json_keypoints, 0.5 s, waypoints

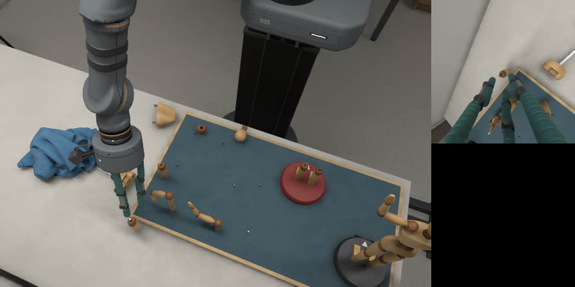R 630 -187 132, 39 14 -91, -19 -95 -23, 37. Base. Camera 798 92 891, -46 -17 -87, -37 93 1
{"arm": {"points": [584.1, -204.4, 241.6, 635.9, -160.2, 138.7, 624.9, -214.8, 125.6]}, "base": [0.0, 0.0, 0.000]}

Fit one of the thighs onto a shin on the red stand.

{"arm": {"points": [607.8, -193.1, 193.8, 661.3, -153.2, 90.0, 649.1, -207.9, 78.5]}}
